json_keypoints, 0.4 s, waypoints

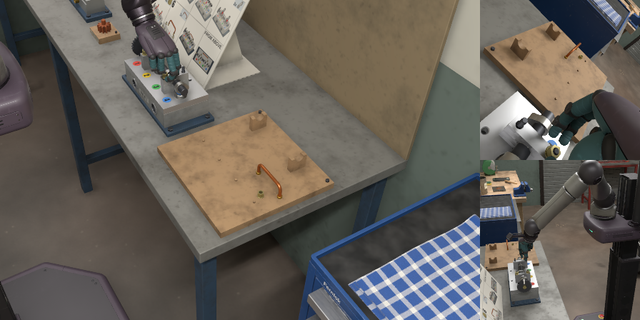R 502 50 118, 0 0 -100, 17 -98 0, 20, tips 15 29 124, 24 65 125, 6 64 125, -10 41 66, -21 40 59. Base. Camera -12 -1066 971, 41 60 -69, 84 -53 3
{"arm": {"points": [502.0, 50.1, 238.0, 498.6, 70.2, 118.1, 505.5, 30.6, 118.0], "thumb": [14.8, 29.0, 124.2], "index": [24.0, 64.6, 125.5], "middle": [6.4, 64.0, 125.0], "ring": [-9.8, 40.6, 65.6], "little": [-21.0, 39.5, 59.0]}, "base": [0.0, 0.0, 0.000]}

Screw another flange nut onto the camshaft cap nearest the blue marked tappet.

{"arm": {"points": [501.5, 52.8, 238.4, 481.2, 58.1, 118.5, 520.2, 46.9, 118.3], "thumb": [14.8, 28.5, 124.4], "index": [23.3, 64.8, 124.9], "middle": [6.4, 63.8, 125.0], "ring": [-9.6, 40.5, 64.8], "little": [-20.7, 39.6, 59.2]}, "base": [0.1, 0.1, 0.000]}
